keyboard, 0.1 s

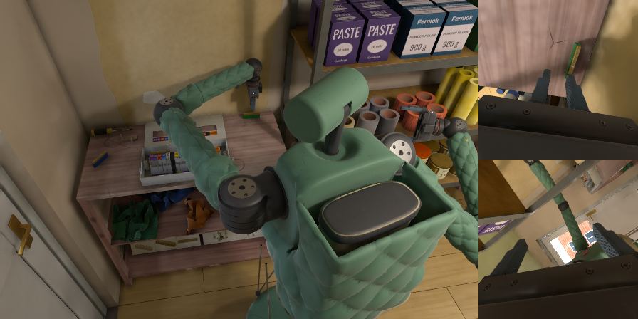R 615 867 1056, -99 -5 13, -10 92 -37, 110. L 45 1029 1416, 0 100 -1, -8 1 100, 27. Base. Camera 1139, -2 71 71, 100 2 0

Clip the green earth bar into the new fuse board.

L> a1 f2 w9 i4
